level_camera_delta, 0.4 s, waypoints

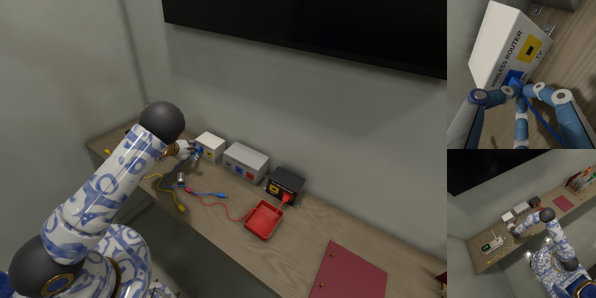R -118 653 735, 46 64 62, -39 77 -51, 6, tips 0 -11 145, 9 5 144, -9 6 145. Base. Camera 705, 2 65 76, 100 -2 0

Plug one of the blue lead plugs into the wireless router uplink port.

R504503507500500500494t500512494i484491491m516490489 B500500500
